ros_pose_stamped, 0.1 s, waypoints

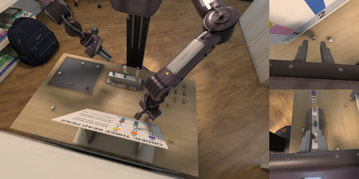R 337 -76 266, -3 71 -71, 100 5 0, 13. L 546 195 113, 0 0 -100, -64 -77 0, 28. Base. Camera 799 142 786, -50 -7 -86, -22 97 5
right_pose: {position: {x: 0.3367, y: -0.0764, z: 0.2658}, orientation: {x: -0.638, y: -0.668, z: -0.265, w: 0.276}}
right_gripper: {position: 0.0129}
left_pose: {position: {x: 0.5461, y: 0.1948, z: 0.1126}, orientation: {x: -0.940, y: 0.342, z: 0.002, w: 0.001}}
left_gripper: {position: 0.0281}
base: {forward: 0.0000, left: 0.0000, turn_left: 0.000}

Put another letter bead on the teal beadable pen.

right_pose: {position: {x: 0.3363, y: -0.0709, z: 0.2652}, orientation: {x: -0.638, y: -0.668, z: -0.265, w: 0.276}}
right_gripper: {position: 0.0000}
left_pose: {position: {x: 0.5455, y: 0.1953, z: 0.1134}, orientation: {x: -0.939, y: 0.344, z: 0.000, w: 0.002}}
base: {forward: 0.0001, left: 0.0001, turn_left: 0.000}
